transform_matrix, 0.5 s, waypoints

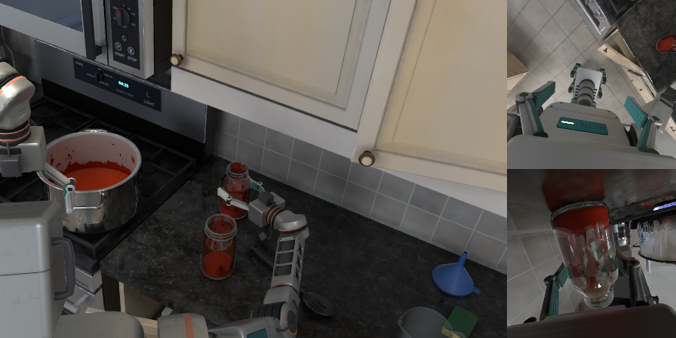R 812 -499 1018, 86 51 -9, -51 86 0, 95. L 342 11 1368, 0 0 -100, 0 -100 0, 144. Camera -500 -203 2115, 77 -20 -60, -18 -98 10
right matrix: -0.078 -0.507 0.858 0.812 -0.042 0.862 0.505 -0.499 -0.996 0.003 -0.089 1.018; gripper: 0.095
left matrix: 1.000 0.000 0.000 0.342 0.000 -1.000 0.000 0.011 0.000 0.000 -1.000 1.368; gripper: 0.144

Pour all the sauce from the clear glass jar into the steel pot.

right matrix: -0.078 -0.507 0.859 0.804 -0.044 0.862 0.505 -0.484 -0.996 0.002 -0.089 1.062; gripper: 0.075
